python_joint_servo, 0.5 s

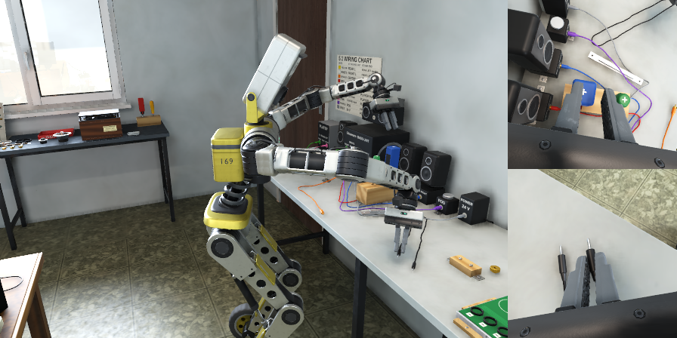R joints 95 27 -121 73 -92 96 156, 489 -290 46, -20 -53 -82, -94 35 0, 8. L joints 111 46 -94 68 -57 80 -42, 568 226 311, 23 -52 -82, -91 -41 0, 23. Torso joints 329. Base. Camera 152 -1403 698, -9 94 -33, 100 8 -4
right.servo_j([1.661, 0.468, -2.104, 1.280, -1.600, 1.674, 2.714])
right.gripper.move(0.008)
left.servo_j([1.935, 0.802, -1.637, 1.180, -0.996, 1.395, -0.736])
left.gripper.move(0.023)
torso.move(0.329)
base.move(0.000, 0.000, 0.000)

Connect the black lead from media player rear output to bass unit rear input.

right.servo_j([1.826, 0.594, -2.140, 1.736, -1.688, 1.674, 2.704])
right.gripper.move(0.000)
left.servo_j([1.936, 0.800, -1.637, 1.178, -0.996, 1.396, -0.736])
